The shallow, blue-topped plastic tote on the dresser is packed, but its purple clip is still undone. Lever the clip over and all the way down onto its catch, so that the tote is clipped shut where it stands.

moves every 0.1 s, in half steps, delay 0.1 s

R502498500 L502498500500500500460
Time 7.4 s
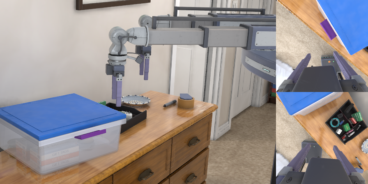C516 R513632755500600500479500598080e537570759 L486632657500600500479500598080e510570662

R491498487500502506500 L498498498500506502460
R472498470499504512500 L492498492502514506460
R451496447499506522500 L485498487503524510460
R434492430498508530500 L481496483505530514460
R427488420498508534500 L477496483505536516460
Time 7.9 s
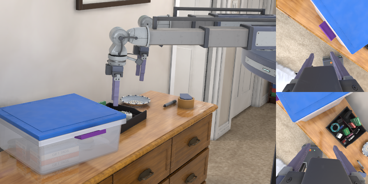C516 R504632746488599500482498598080e537570752 L483632655494600502493497600048e511570659

R423482419496508536500 L479494485505538516460
R424478421496510536500 L479492487505538516461
R424474423496510536500 L481492489505538516500
R426470424498510536500 L482490491505538516500
R428466424498508536500 L484490491505538516500
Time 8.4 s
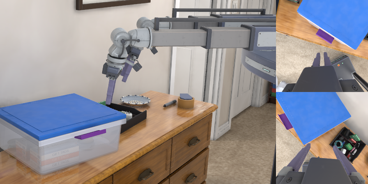C516 R486627727460592500491496600080e534570736 L478631652483598510525494597003e513570652

R432462426496508536500 L486488493505538516500
R432456426496510536500 L488488495505538518500
R436454428496510536500 L490486495507538518500
R438450430498510536500 L494486498507538516500
R442446432498508536500 L496486498505538516500
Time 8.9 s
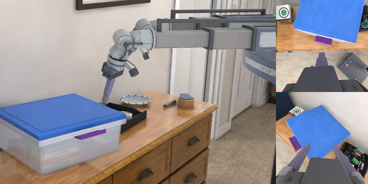C516 R469618710436576502500497600080e532570720 L475629650474594522554495584000e515570645

R444442433498508536500 L498486500505538516500
R453446441496508532500 L500486500505532514500
R465456454496508526500 L502488502505526512500
R480470471499504516500 L502490502502516508500
L502494500500508504500
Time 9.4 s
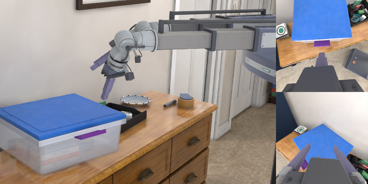C516 R459607697420560505507500600080e531570707 L474627650471590532573500568000e516570639

R500492498
R502496502
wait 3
L502498502
R502496504
hold
L502498502
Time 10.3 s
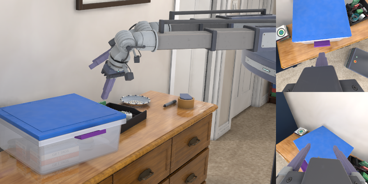C516 R459607696419559505506500600080e531570706 L475626650471590532574500567000e516569639

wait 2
R502498502 L502498502
R502504502e502508500 L502504502e500508498
R502514502e502518500 L502514502e500518498
R502528500e502532500 L502530500e500532498
R502540500e500542500 L502542500e498542500
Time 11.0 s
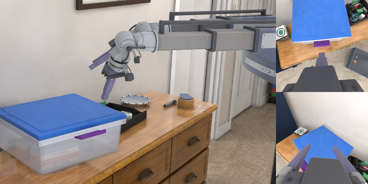C516 R459609697419559505506500600080e531572706 L475628650471590532574500567000e516572639

R502552500e498548500 L502552500e496548502
R502560502e494550500 L500562502e494550506
R502558502e496550500 L500558502e494550504
R502554502e498550500 L500556502e496550502
R502554500500500504500e498550500 L502558500e500550500
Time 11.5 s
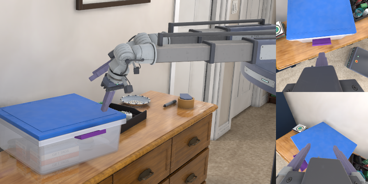C516 R459621697420560505506500600080e530585706 L474641650472591531574500567000e516585640

R502554500e498550500 L502556500e498550500
R500552500e500550500 L502556502e500550500
R500554502e498550500 L502558502e500550500
R502552502e500550500 L502556500e500550500
R502552502e500550500 L502556500e498550500
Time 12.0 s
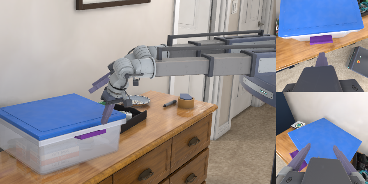C516 R459634696420560505506500600080e530597706 L475653650472591531574500567000e516597640

R502552500e500550500 L502554500e500550498
R502552500e500550500 L502556502e498550500
R502552500e500550500 L500556502e498550500
R502552502e500550500 L500554502e498550500
R502546502e502550500 L500548500e502550496
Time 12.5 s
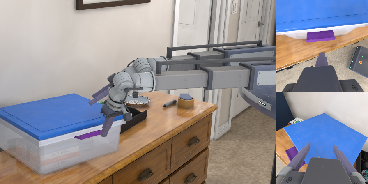C516 R459646696420560505506500600080e530610706 L475666650472591531574500567000e516610640

R502534502e504544500 L502538500e504544494
R502520500e502528500 L502522500e504528496
hold
hold
hold
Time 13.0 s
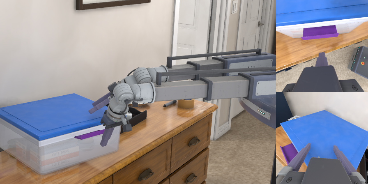C516 R459653696419559505506500600080e531616706 L475672650471590532574500567000e516616639

hold
R500508500498500494500 L487496517
R500516500499500490500 L472496534502500500500
R498522500499500486500 L461496546
R500522500499500486500 L461496544502500502500
R500520500499500488500 L468488536506500506500
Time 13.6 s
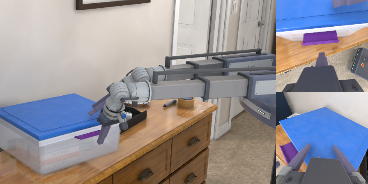C516 R459656696423564505506500600080e528616706 L469672656471590533574500567000e510616645

R502514502499500490500 L476480527511500513500
R502510502500500492500 L485470519517500517500
R502506502500500494500 L487464517521500519500
L485462521523500519500
L481464521521500519500
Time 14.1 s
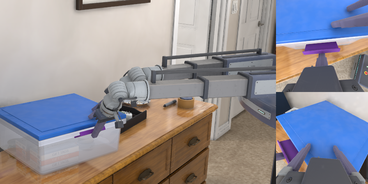C516 R459658696428569504506500600080e526615706 L464666662461582543574500567000e512615643

L483466519519500517500
L483468517517500515500
R498506500 L485474515513500511500
L485480515510500509500
L483490517
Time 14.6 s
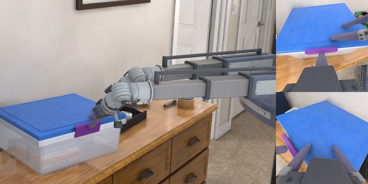C516 R459658696427569504506500600080e526616706 L461659666452570553574500567000e514616641

R498508502 L481500519
L483506517498500498500
R496510502500500494500 L483508515496500496500
L483510515
R494510502
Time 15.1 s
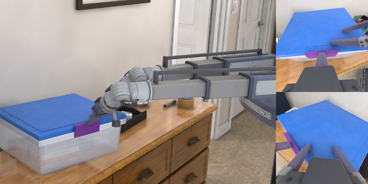C516 R460658696428569504506500600080e525615706 L459658668451569554574500568000e512615643

hold
hold
L483510517498500498500
R492512504500500496500 L481512519
hold
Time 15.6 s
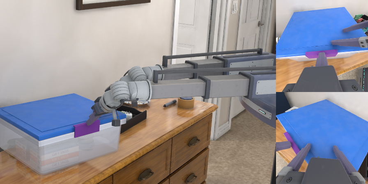C516 R460658696428570504506500600080e525616706 L459658668451569553573500568000e512616643

hold
R492512502
L483514515496500496500
hold
hold
hold
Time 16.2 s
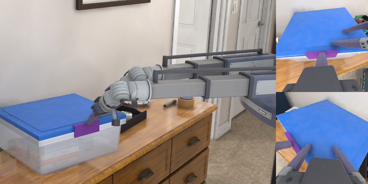C516 R460658696428569504506500600080e525616706 L458658669450569553573500568000e512616643

R492504502500500500500 L498504500500502500500
R494494500500500506500 L513496485504502502540
R506474496501502516500 L528492468506502504540
R525452487500502526500 L543488454504500504540
R553438477502500532500 L553488443502500504540
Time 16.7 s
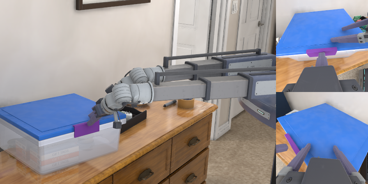C516 R460655696422562505507500600080e531616706 L462657664449566556574500567000e517616638

R574434468502500534500 L560490437502500502540
R586438461502500532500 L560490437504500502540
R589446459502500528500 L555490443504500502540
R576458464501500522500 L545490455504500504540
R560468473501500516500 L530492468502500502540
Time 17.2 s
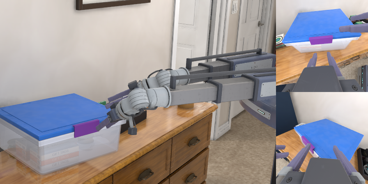C516 R479642686409542506506500600080e555616699 L475655649448563557574500568043e530616625

R533480486 L517494485502500502537
hold
L502496502500500500500
L500498502
L500498502
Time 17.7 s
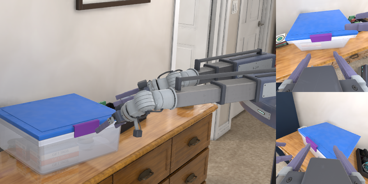C516 R483640684408538506506500600080e560616698 L477655647447562558574500568080e533616623

hold
hold
hold
hold
hold
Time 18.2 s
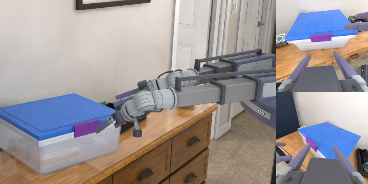C516 R483640684408538506506500600080e560616698 L477655647447562558574500568080e532616623

hold
L500498502
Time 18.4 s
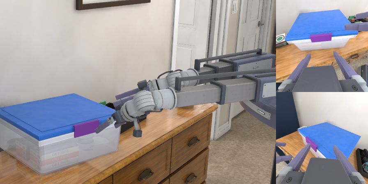C516 R483640684408538506506500600080e560616698 L477655647447562558574500568080e532616623

hold
hold
L500496502
done
